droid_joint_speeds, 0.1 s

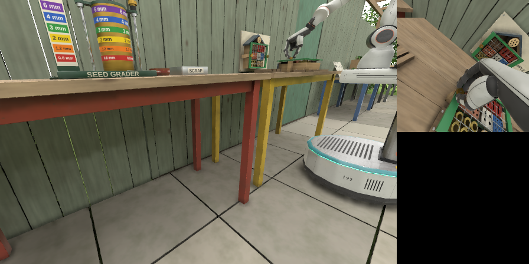R joints -14 -14 133 -29 27 24, 523 100 919, 4 0 -100, 100 0 4, 16, tips 21 47 176, 34 83 178, 9 86 179, -14 61 79, -31 60 72. Torso joints 399. Base. Camera -27 1588 807, 70 -63 -33, -67 -74 -2

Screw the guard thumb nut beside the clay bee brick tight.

[-0.32, 0.10, -0.10, -1.05, 0.59, 1.37, 0.99, 0.000, 0.000, 0.000, 0.000, 0.000, 0.000, 0.000, 0.000, 0.000, 0.000, 0.000, 0.000, 0.000, 0.000, 0.000, 0.000, 0.000, 0.000, 0.00]
